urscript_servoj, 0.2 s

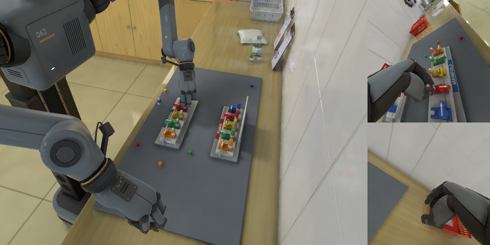R joints 99 94 -112 114 72 -37 49, 611 -351 251, 1 1 -100, 100 3 1, 28, tips 17 24 123, 25 68 125, 6 69 124, -13 40 67. L joints 97 84 -141 125 42 -1 32, 455 220 78, 1 0 -100, -54 84 -1, 5, tips 17 -36 123, 24 -58 124, 6 -57 124, -14 -43 56. Torso joints 701. Base. Camera 786 -546 755, -29 66 -69, 92 40 0
servoj([1.7292, 1.6436, -1.9566, 1.9835, 1.2505, -0.6537, 0.8621]) # right
rq_move(182) # right
set_thumb([0.017, 0.024, 0.123]) # right
set_index([0.025, 0.068, 0.125]) # right
set_middle([0.006, 0.069, 0.124]) # right
set_ring([-0.013, 0.040, 0.067]) # right
servoj([1.6915, 1.4747, -2.4626, 2.1812, 0.7301, -0.0087, 0.5654]) # left
rq_move(242) # left
set_thumb([0.017, -0.036, 0.123]) # left
set_index([0.024, -0.058, 0.124]) # left
set_middle([0.006, -0.057, 0.124]) # left
set_ring([-0.014, -0.043, 0.056]) # left
set_torso([0.701])
set_base([0.000, 0.000, 0.0000])

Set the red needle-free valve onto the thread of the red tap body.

servoj([1.7305, 1.6452, -1.9561, 1.9862, 1.2498, -0.6555, 0.8632]) # right
rq_move(181) # right
set_ring([-0.013, 0.040, 0.066]) # right
servoj([1.8182, 1.4033, -2.5837, 2.1779, 0.9264, 0.0425, 0.3970]) # left
rq_move(255) # left
set_thumb([0.020, -0.062, 0.111]) # left
set_index([0.024, -0.046, 0.119]) # left
set_middle([0.006, -0.043, 0.117]) # left
set_ring([-0.013, -0.043, 0.056]) # left
set_base([0.000, 0.000, -0.0006])
